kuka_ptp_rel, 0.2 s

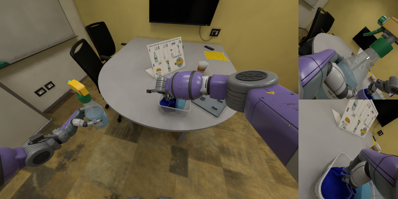R joints 102 19 -109 74 44 -72 83, 611 -126 90, -7 -25 -97, 97 -26 0, 0, tips 20 40 123, 23 58 128, 4 48 124, -13 53 123. L joints 5 80 -29 115 66 30 77, 415 235 202, 34 -93 -14, -94 -34 0, 61, tips 15 -11 124, 20 -88 127, 4 -86 125, -13 -88 121. Torso joints 455. Base. Head 0 48. Camera 155 0 589, 67 0 -74, 0 -100 0

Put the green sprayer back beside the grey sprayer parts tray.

R: GRIP(71.1)
R: SET_thumb({thumb_x -2.4, thumb_y -50.7, thumb_z 4.8})
R: SET_index({index_x 0.8, index_y 40.5, index_z 1.3})
R: SET_middle({middle_x -0.2, middle_y 28.6, middle_z 0.5})
R: SET_ring({ring_x 0.9, ring_y 30.1, ring_z -2.6})
L: GRIP(45.7)
